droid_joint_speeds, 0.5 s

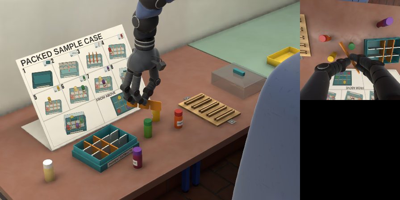R joints 118 7 -108 106 -67 20 86, 662 150 130, 4 4 -100, -22 98 3, 4, tips 0 -9 175, 15 6 175, -15 29 178. Torso joints 550. Camera -566 768 916, 77 -40 -50, -47 -88 -2

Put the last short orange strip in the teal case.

[-0.10, -0.31, 0.10, -0.20, -0.09, -0.09, 0.79, 1.00, 0.000, 0.000, 0.000, 0.000, 0.000, 0.000, 0.000, 0.000, 0.000, 0.000]
